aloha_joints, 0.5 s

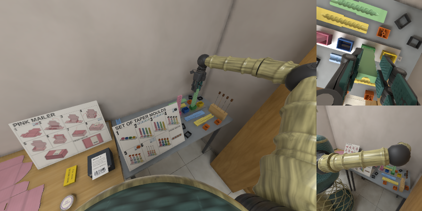R joints 113 51 58 82 -74 -79 6, 844 -444 225, 0 0 -100, 33 -94 0, 34. Torso joints 606. Base. Camera 133 -14 721, 73 -11 -67, -15 -99 0
[1.981, 0.896, 1.012, 1.424, -1.285, -1.386, 0.097, 0.30, 0.606, 0.000, 0.000, 0.000]

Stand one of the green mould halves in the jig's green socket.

[1.978, 0.896, 1.007, 1.427, -1.288, -1.377, 0.099, 0.27, 0.606, 0.000, 0.000, 0.000]
